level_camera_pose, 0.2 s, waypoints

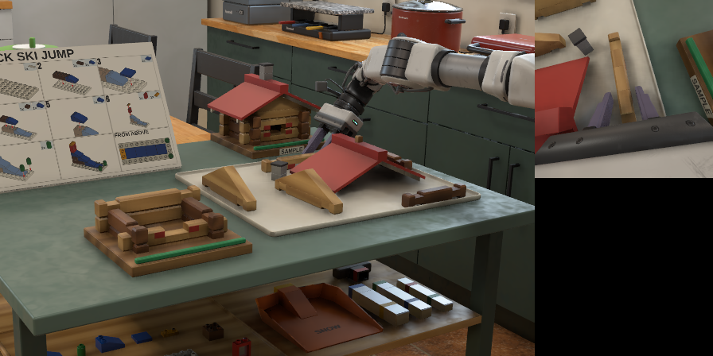R 116 516 1942, -57 76 -32, -50 -1 86, 40. Base. Camera 545, 1 28 96, 100 -2 0
R529629735443576468450499586040 B500500500

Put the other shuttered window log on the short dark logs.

R529630736
